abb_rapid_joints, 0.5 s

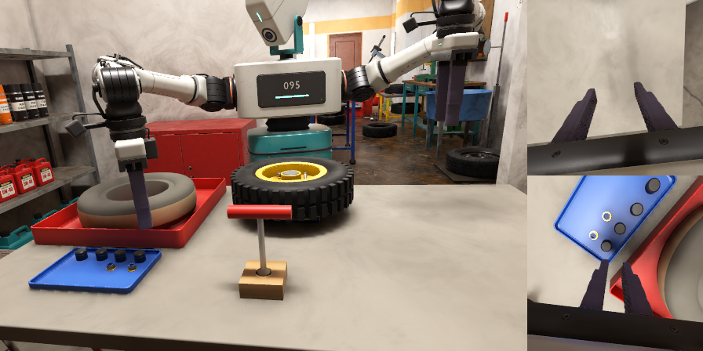R joints 112 49 -116 76 107 -85 -83, 535 -366 931, -1 1 -100, -96 -26 0, 22. L joints 127 47 -107 89 -66 101 -64, 468 283 1078, 0 0 -100, -97 25 0, 62. Torso joints 314. Base. Camera 1179 -169 1197, -95 6 -29, 8 99 -6
T_ROB_R: MoveAbsJ [112.0,49.4,-116.2,75.6,106.8,-85.1,-83.2], vmax, fine, tool0;
T_ROB_R: g_MoveTo 22.0;
T_ROB_L: MoveAbsJ [127.2,47.3,-107.4,88.6,-65.6,101.4,-64.4], vmax, fine, tool0;
T_ROB_L: g_MoveTo 61.6;
Set_torso [313.9];
Set_base [0.0,0.0,0.0];

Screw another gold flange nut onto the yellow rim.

T_ROB_R: MoveAbsJ [104.5,44.5,-114.8,53.9,107.2,-84.5,-123.5], vmax, fine, tool0;
T_ROB_L: MoveAbsJ [127.3,47.3,-107.4,88.4,-65.5,101.5,-64.4], vmax, fine, tool0;
Set_torso [313.0];
Set_base [0.1,0.0,0.0];
